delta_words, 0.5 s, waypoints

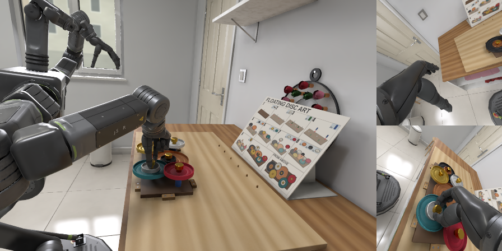R -95 284 570, 0 100 -1, 2 1 100, 18, tips 15 31 124, 24 64 125, 7 64 125, -10 43 56, -22 42 51. L -414 23 1060, 0 100 0, -89 0 -46, 96, tips 15 12 123, 21 -106 124, 4 -106 125, -13 -107 122, -28 -104 102. Base. Camera 372, 2 27 96, 100 -7 0

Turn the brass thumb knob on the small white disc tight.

R left 1 up 1 cw 53 close 14t502518494i498492498m500491497r500500500l501500500 L right 0 tipaway 0 B501500500
